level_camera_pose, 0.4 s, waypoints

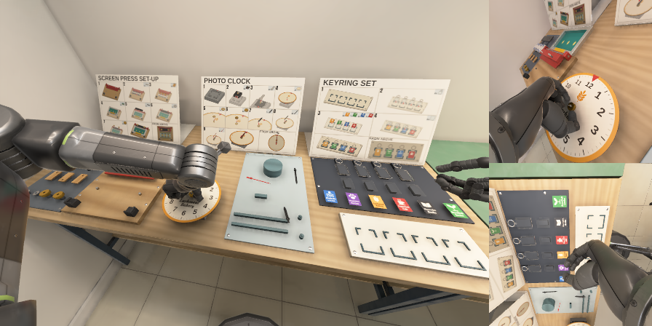R 442 281 252, -56 50 66, 33 87 -38, 10, tips 15 35 124, 23 59 125, 6 59 125, -10 41 66, -22 39 60. L -179 412 305, -2 100 1, 84 2 -55, 12, tips 17 -27 106, 17 -67 108, 7 -43 74, -10 -40 66, -21 -39 60. Base. Head 10 32. Camera 1254, -2 68 74, 100 3 0
R610570313444550566533587462010t500500500i500500500m500500500r500500500l500500500 L455603326498600501584502445012t500500500i500500500m500500500r500500500l500500500 B500500500 E500500

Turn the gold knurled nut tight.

R610570313443549566532587462009i500499500 L455603326497600500597503475013l500500499
